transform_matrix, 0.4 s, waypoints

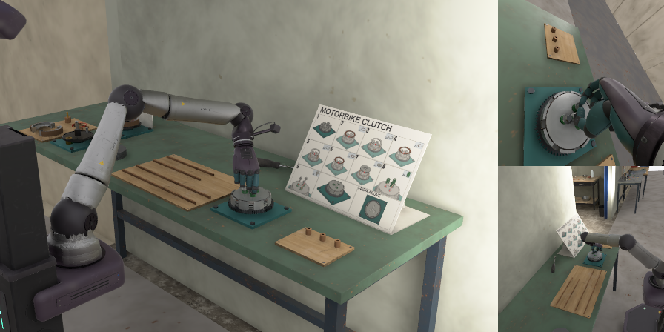R 560 -144 62, 0 0 -100, -60 -80 0, 0, tips 17 35 105, 19 56 108, 7 45 62, -10 42 56, -22 42 51. Base. Camera -635 -1314 787, 66 66 -36, 70 -71 0
matrix: 0.803 -0.595 0.002 0.560 -0.595 -0.803 -0.001 -0.144 0.002 0.000 -1.000 0.062; gripper: 0.000; thumb: 0.017 0.035 0.105; index: 0.019 0.056 0.108; middle: 0.007 0.045 0.062; ring: -0.010 0.042 0.056; little: -0.022 0.042 0.051
base: 0.000 0.000 0.000

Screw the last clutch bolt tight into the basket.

matrix: 0.731 -0.682 0.001 0.562 -0.682 -0.731 -0.002 -0.142 0.002 0.001 -1.000 0.060; thumb: 0.019 0.044 0.102; index: 0.021 0.047 0.102; ring: -0.010 0.043 0.056; little: -0.021 0.041 0.052
